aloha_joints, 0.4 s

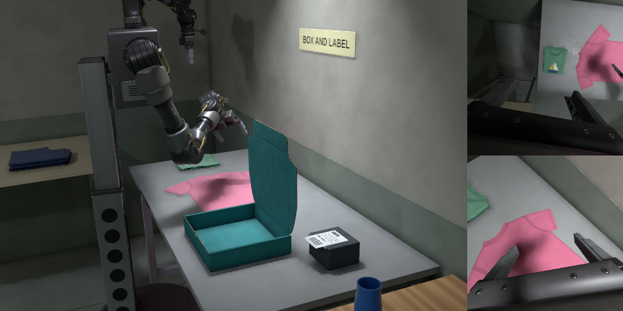R joints 16 -4 -46 111 -35 -95 19, 433 71 225, 50 25 -83, 81 -49 33, 110. L joints 4 133 -4 130 -60 32 136, 318 486 518, 0 0 -100, 0 -100 0, 110. Torso joints 932. Base. Camera 22 -1913 781, 19 93 -30, 98 -22 -4
[0.063, 2.315, -0.068, 2.264, -1.049, 0.557, 2.366, 1.00, 0.288, -0.065, -0.809, 1.938, -0.616, -1.650, 0.336, 1.00, 0.932, 0.000, 0.000, 0.000]

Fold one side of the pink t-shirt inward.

[0.063, 2.315, -0.068, 2.265, -1.050, 0.556, 2.367, 1.00, -0.010, 0.005, -0.536, 2.025, -0.338, -1.699, 0.967, 1.00, 0.932, 0.000, 0.000, 0.000]
